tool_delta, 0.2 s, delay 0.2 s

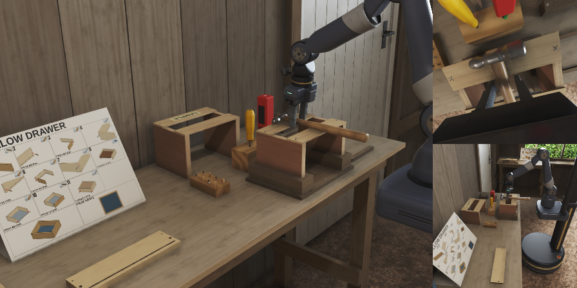R 235 533 1557, -7 99 8, 68 -1 73, 42. Base. Camera 714, -1 36 93, 100 3 0

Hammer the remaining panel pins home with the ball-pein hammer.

R513499501498489501500 B500500500
